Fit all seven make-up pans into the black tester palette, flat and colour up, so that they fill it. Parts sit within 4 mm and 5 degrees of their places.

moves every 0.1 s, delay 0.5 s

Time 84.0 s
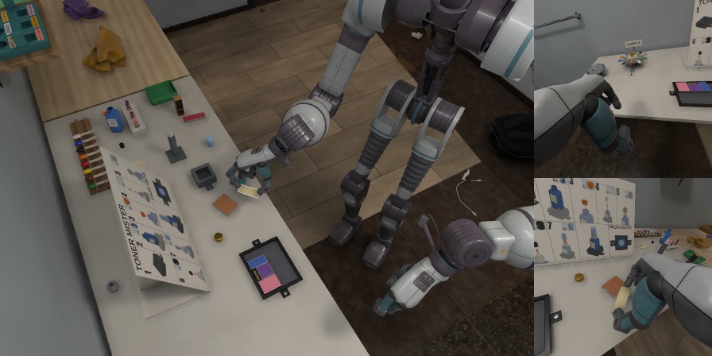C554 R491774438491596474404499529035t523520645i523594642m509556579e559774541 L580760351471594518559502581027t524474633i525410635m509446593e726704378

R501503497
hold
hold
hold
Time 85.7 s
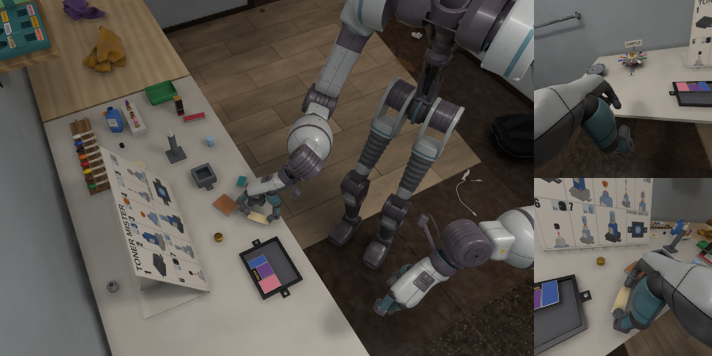C554 R498788425492596473404500529035t523520645i523594642m509556579e554772537 L580760351471594519559502581027t524474633i525410635m509446593e726704378

hold
hold
hold
hold
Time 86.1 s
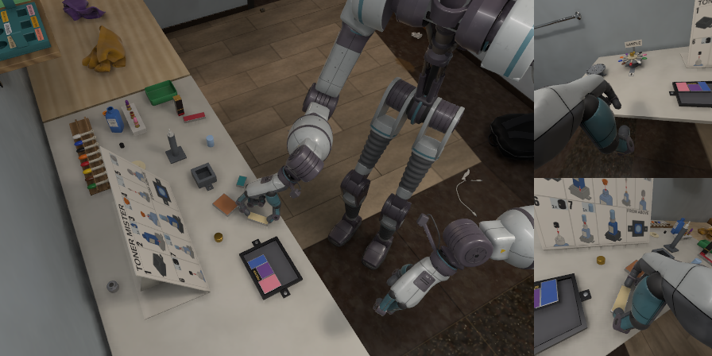C554 R498789425492596473404500529035t524520644i523595642m509556579e554772537 L580760351471594518559502581027t524474633i525410635m509446593e726704378

R499499500t500503499i500498499
Rt500501500i500499500
R500498500t500499501i500500501
Rt500499502i500501502
R500497500t499499503i499502503
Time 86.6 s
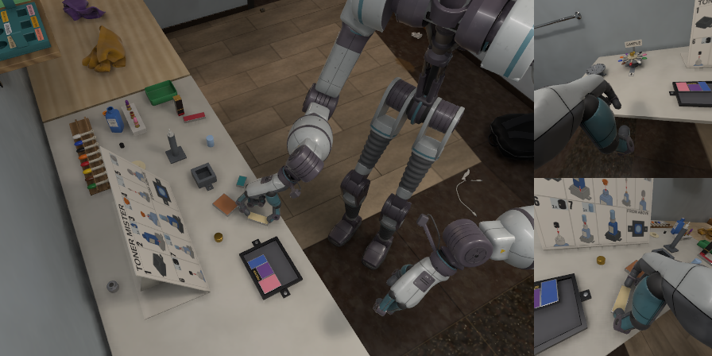C554 R498789425492596473404500529035t523520644i523595642m509556579e554773537 L580760351471594518559502581027t524474633i525410635m509446593e726704378

R500497500t499496506i499505508m500499506
R500497500t500495507i499508511m500498509
Rt497492505i500505507m500498509
Rt499494502i500505503m500500507
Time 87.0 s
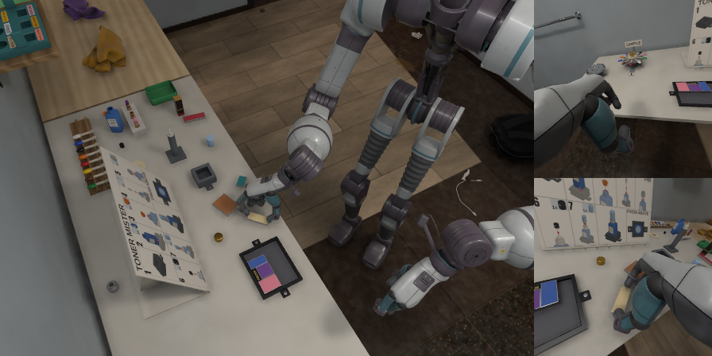C554 R497788425492596473404500529036t522519645i523595643m509556579e554773537 L580760351471594518559502581027t524474633i525410635m509446593e726704378

Rt500496501m500501505
Rt502498500
Rt501499500m500500502
hold
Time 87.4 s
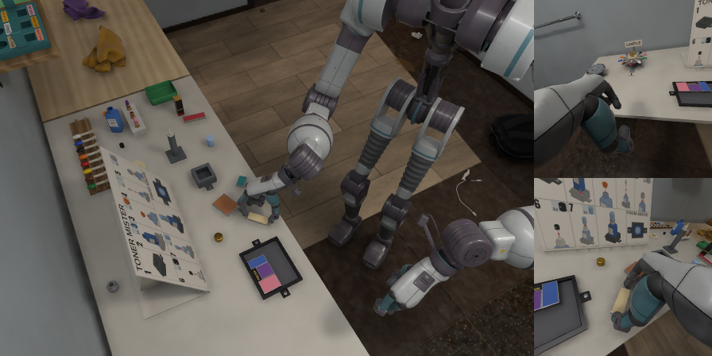C554 R497787425492596473404500529044t521514652i522604653m509554586e554772537 L580760351471594518559502581027t524474633i525410635m509446593e726704378

R501500500
hold
hold
hold
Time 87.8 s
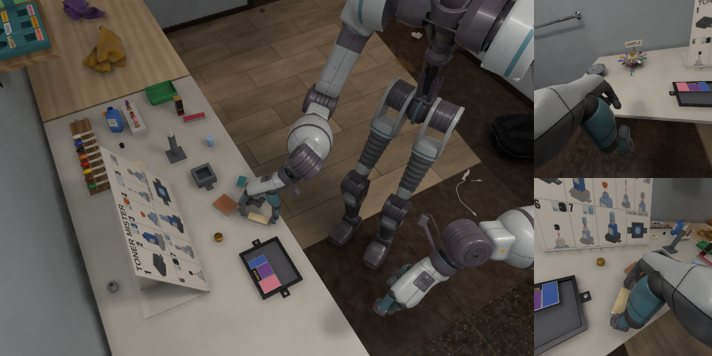C554 R497787425492596473404500529051t521509653i522607655m509555592e554772537 L580760351471594518559502581027t524474633i525410635m509446593e726704378

R500495500
R500489501500499500500t500502500i500498500
R499486501499497500500t501504498i500495496
R499486501499493500500t501508492i501492490
R499485501498489501500t502510484i502491485
R499484502497486501500t502509483i502492485e483494521
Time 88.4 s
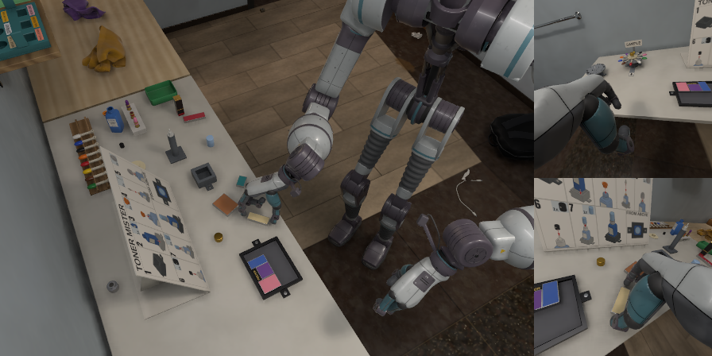C554 R498787425492596473404500529051t521509653i522607655m509554593e554773537 L580760351471594518559502581027t524474633i525410635m509446593e726704378

R498484503496484501500t501507488i502492491
R497482502496483501500t500508495i501491496
R498481502495482501500t500504498i501497499
R498481502495482500500i500496500
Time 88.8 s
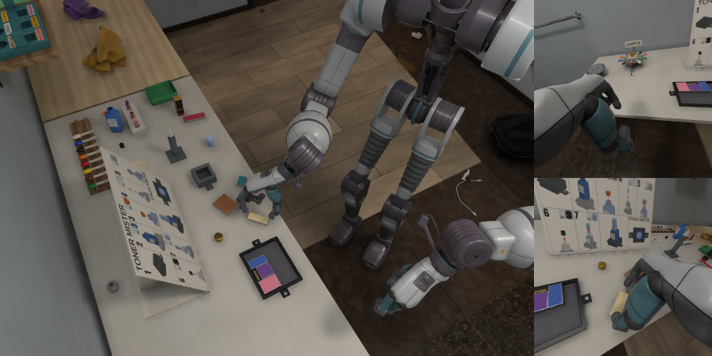C554 R498782425494596472403500523039t522516648i523598647m509554593e552772537 L580760351471594519559502581027t524474633i525410635m509446593e726704378

R498481503495482500500i500497500
R496481503496482499500t500502500
R496481502496481499500t500504500i500499500e473483525
R495482502495481499500t500500501i500499500e472481525
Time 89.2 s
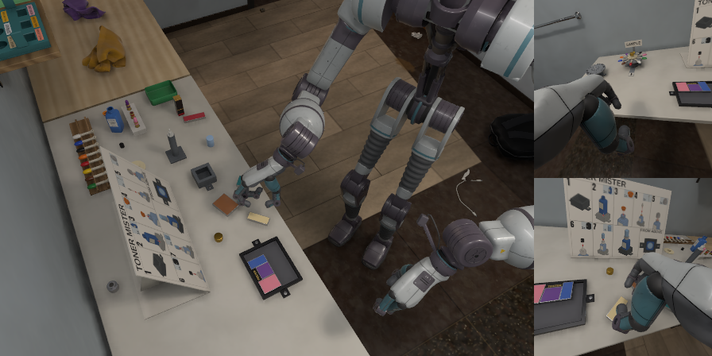C554 R497775425500594467400500500023t524527633i525587635m509554593e545769546 L580760351471594519559502581027t524474633i525410635m509446593e726704378

R494483504495482499500t500502499i500497499m500500498
R493486506496482498500t500502500i500501500m499500500
R491494506496482498500t500501500i500499500
R490506506496482498500t500501501i500501501m500500501
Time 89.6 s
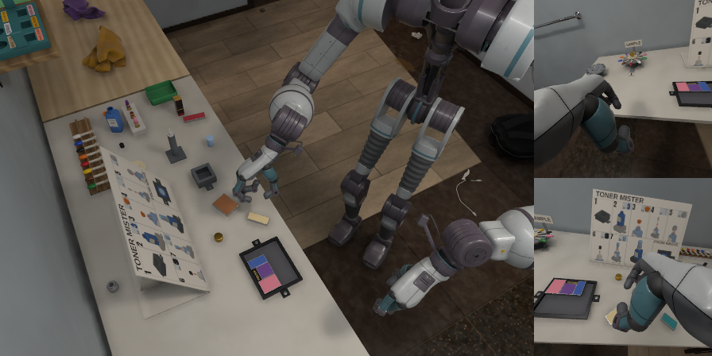C554 R496767426510592463403500474020t524529633i525584635m509554593e536765556 L580760351471594519559502581027t524474633i525410635m509446593e726704378

R492515505496482498500t500501500i500501500
R494518503496482497500
R495520502496482497500
R495520501496482497500
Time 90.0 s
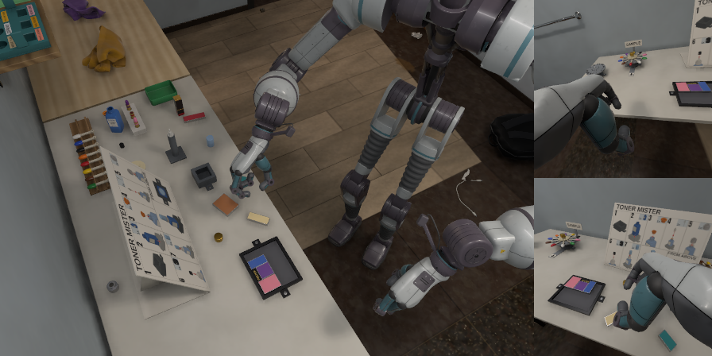C554 R495761427520590462412500453017t524531633i526583635m509554592e525757566 L580760351471594519559502581027t524474633i525410635m509446593e726704378

R496520500497482497500
R496520499497482496500
R496521499498482496500
R496520499498483497500
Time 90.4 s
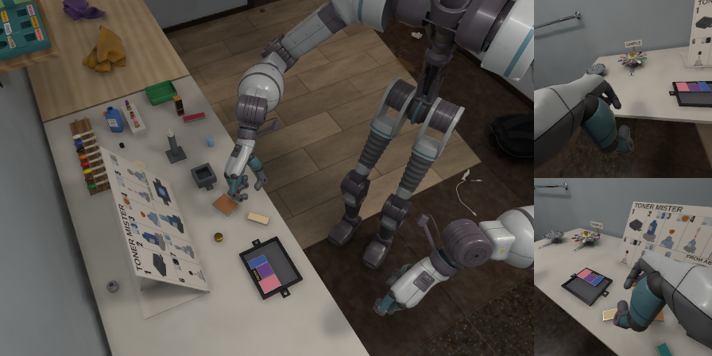C554 R493765429533588465427500432017t524532633i526584635m509554592e517748575 L580760351471594518559502581027t524474633i525410635m509446593e726704378

R497517499498485497500
R498514499498488497500
R499511499499492498500
R500511499500495499500
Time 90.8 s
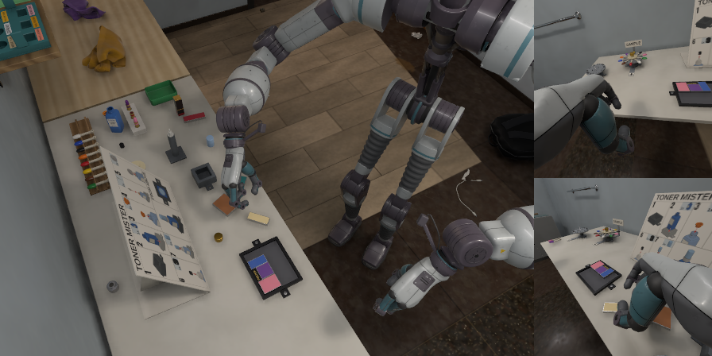C554 R492774430547584473450500414017t524532633i526584635m509554592e509741577 L580760351471594518559502581027t524474633i525410635m509446593e726704378

R500507499
hold
hold
hold
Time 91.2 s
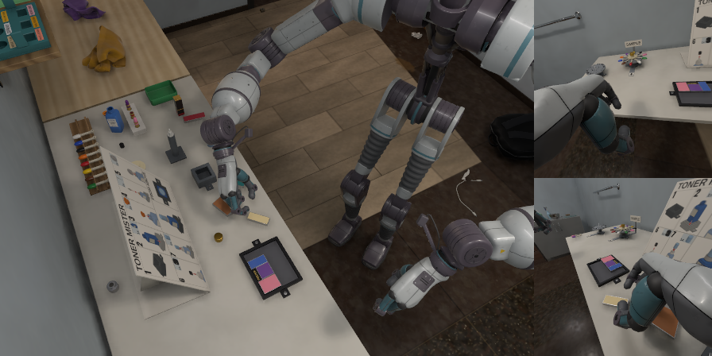C554 R491780430556581481468500405017t524532633i526584635m509554592e505740572 L580760351472594518559502581027t524474633i525410635m509446593e726704378

hold
R507507495
R514514489500501500500
R517519487500502500500
R513519489500502500500
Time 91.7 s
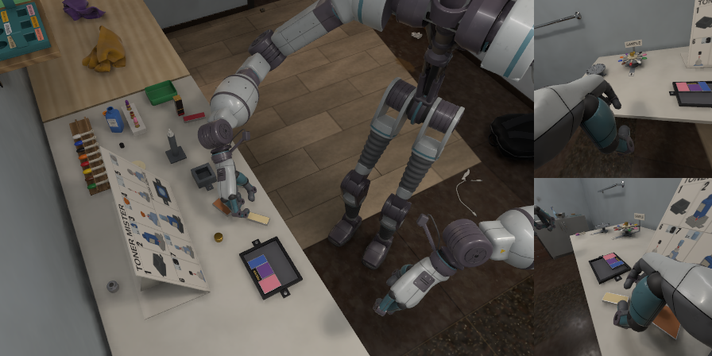C554 R491783430557581483471500404017t524532633i526584635m509554592e505741570 L580760351471594518559502581027t524474633i525410635m509446593e726704378

R508516494
R503512498500501500500t500501500i500499500
R500506500t500505500i501495500
R501503500
Ri500495500
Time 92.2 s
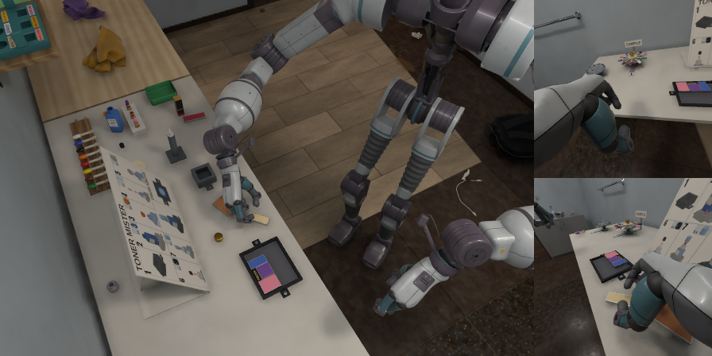C554 R495787427556581482469500405017t524532633i526584635m509554592e508744568 L580760351472594519559502581027t524474633i525410635m509446593e726704378

Ri500496500
Rt500497500i499500500
Rt500499499i500499499
Rt500501498i500497498m500500497
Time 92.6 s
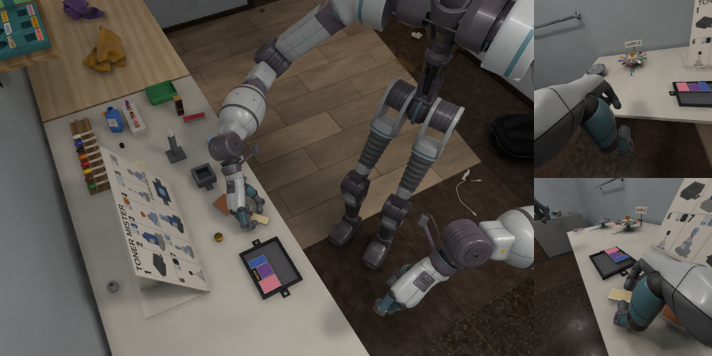C554 R497793425556580481468500405014t524534633i526583635m509554593e510746567 L580760351471594518559502581027t524474633i525410635m509446593e726704378

Rt500505498i501494498m500499496
Rm500500496
R500494500i501495499m500500496
R500489500t500502499i500497499m500500496
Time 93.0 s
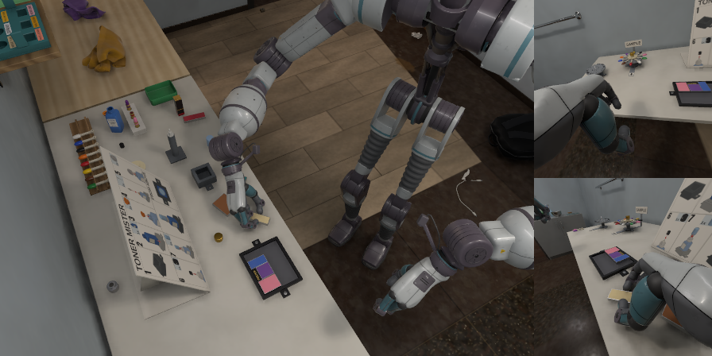C554 R498793425556581481468500405011t524535633i526579635m509554592e510746567 L580760351471594518559502581027t524474633i525410635m509446593e726704378

R500485498500503500500i500498499m500500496
R502485495500506500500t500501500
R505484492499510500500m500501498
R507482489499513501500
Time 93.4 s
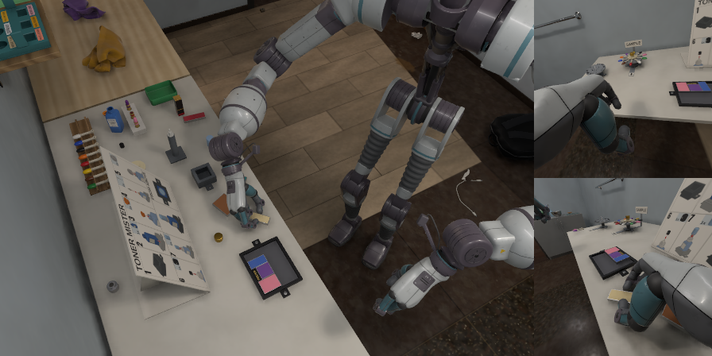C554 R498793425556581481468500405010t524536633i526578635m509554588e510746567 L580760351471594518559502581027t524474633i525410635m509446593e726704378

R509483484499516501500t500503499i500497499
R511485480500517500500i501496499
R512490477500518500500t501504499m500500499
R512494476500518501500i501495498m500500497
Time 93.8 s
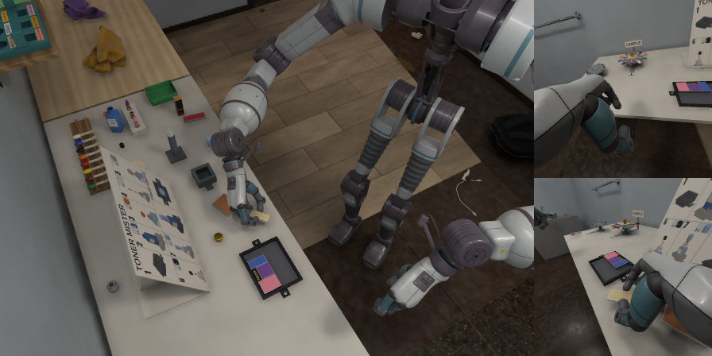C554 R498787424555581478463500407010t524536633i526578635m509554584e509745568 L580760351471594518559502581027t524474633i525410635m509446593e726704378

R513499475499518501500t501505498m500501497
R513501475499518501500t501506498i501494498
R513505475500518501500m500501499
R512507475500518501500m500500499
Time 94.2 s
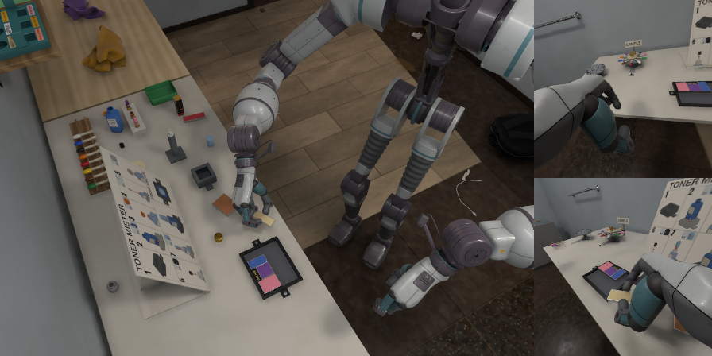C554 R502780416548581466443499418010t524536633i526578635m509555583e515750567 L580760351471594518559502581027t524474633i525410635m509446593e726704378

R511510480501516501500
R509511485501513501500
R506510490500508501500
R504509493500504500500
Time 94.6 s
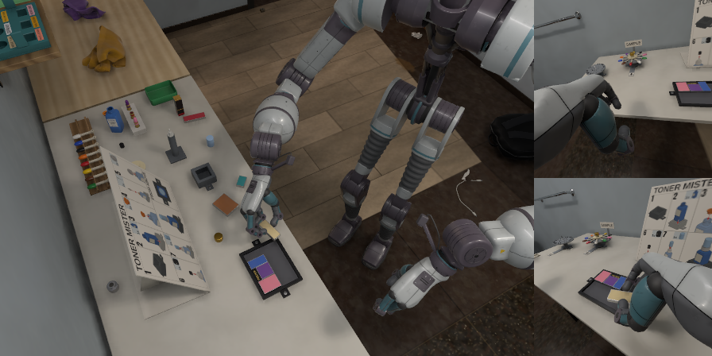C554 R506780405537581454424498435011t524536633i527577636m509556580e531762558 L580760351472594518559502581027t524474633i525410635m509446593e726704378

R501505496
Rt500504499i500496498
Rt500503499i500497498m500499502
R501500500m500499503
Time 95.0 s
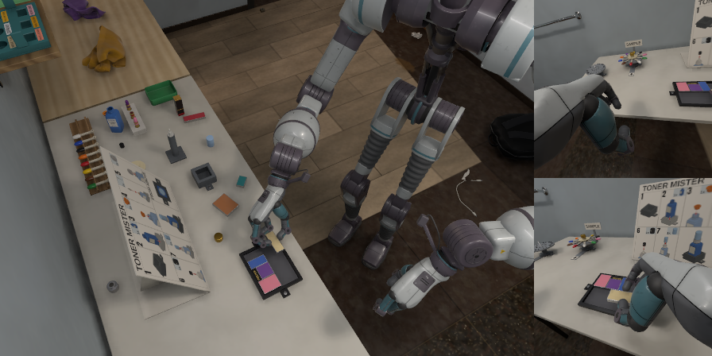C554 R510784397526582448412497452011t524536633i527577636m509556579e549771546 L580760351471594518559502581027t524474633i525410635m509446593e726704378

Rm500499503
Rm500500502
hold
hold
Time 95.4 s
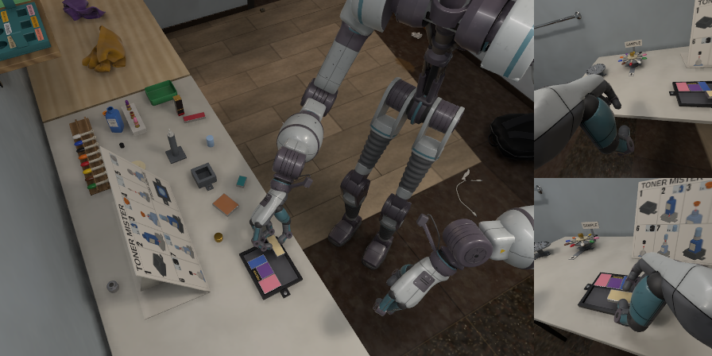C554 R511785396525582448411497454011t524536634i526577636m509556579e553772543 L580760351471594518559502581027t524474633i525410635m509446593e726704378

R502507499501500500500e500500500
R504513498501500499500e502500500
R504515499e504501501
R502511500e504501502
R501508502e502501502
R500503502e501500502
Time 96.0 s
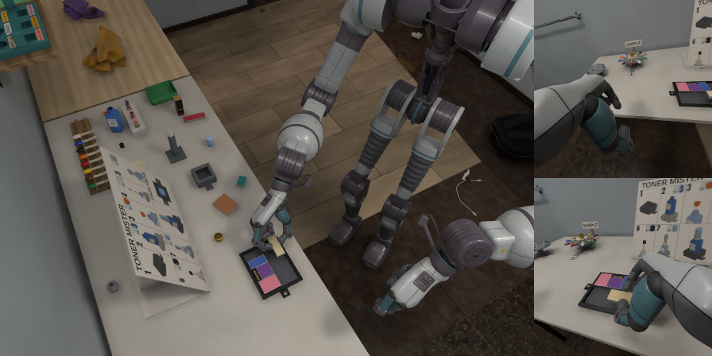C554 R511785396525582448411497454010t524535634i526577635m509555583e553772543 L580760351471594518559502581027t524474633i525410635m509446593e726704378

R500502503e501500503
R501501503t500504499m500500501e501500503
Rt500503499e501500502
R501501501t500503499i501495498m500500499
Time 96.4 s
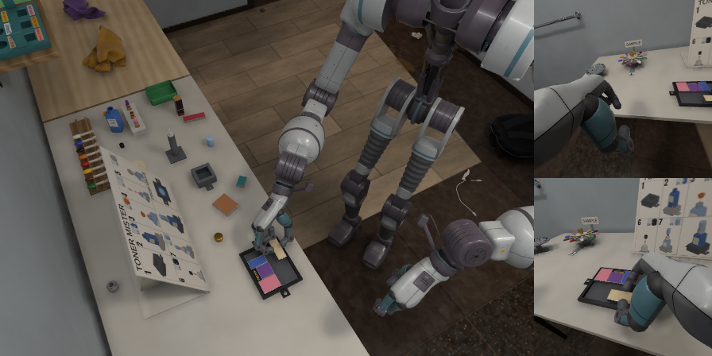C554 R512791396525582448411498454010t524535634i526577635m509555583e554772544 L580760351472594519559502581027t524474633i525410635m509446593e726704378

R500500500t500503499i501494498
Rt500504498m500501497
Ri501493497m500501497
Rt500505498
